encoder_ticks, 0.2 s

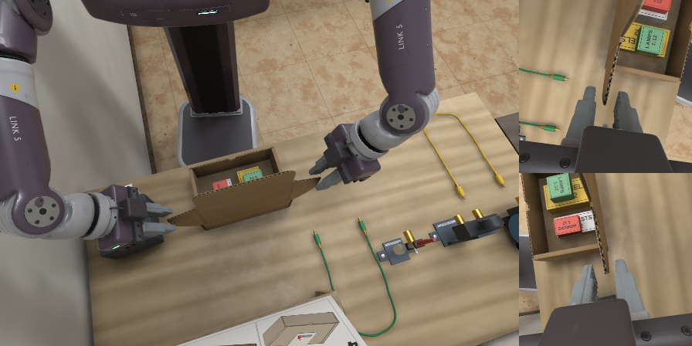R joints -5 77 -12 52 -146 -70 69, 610 -23 175, -10 51 -85, 98 20 1, 24. L joints 22 49 9 76 -150 -53 62, 543 287 178, 11 -39 -92, -97 -24 -1, 24. Torso joints 767. Base. Camera 741 140 729, -37 4 -93, 7 100 2
1990,2929,1907,2642,385,1256,2833,24,2297,2606,2150,2914,341,1450,2751,24,767,0,0,2048

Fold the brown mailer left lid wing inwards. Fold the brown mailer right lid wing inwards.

1987,2934,1907,2637,388,1252,2829,24,2291,2610,2148,2909,339,1445,2749,24,767,0,0,2048
